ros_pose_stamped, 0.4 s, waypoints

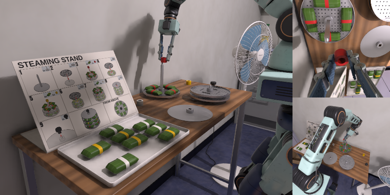R 582 -104 220, -6 34 -94, -99 -16 0, 29. Base. Camera 11 917 379, 53 -79 -31, -83 -56 1
pose: {position: {x: 0.5822, y: -0.1043, z: 0.2196}, orientation: {x: -0.751, y: 0.637, z: 0.135, w: 0.114}}
gripper: {position: 0.0288}
base: {forward: 0.0000, left: 0.0000, turn_left: 0.000}

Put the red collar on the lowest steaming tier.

pose: {position: {x: 0.6111, y: -0.1369, z: 0.2206}, orientation: {x: -0.750, y: 0.638, z: 0.132, w: 0.115}}
gripper: {position: 0.0203}
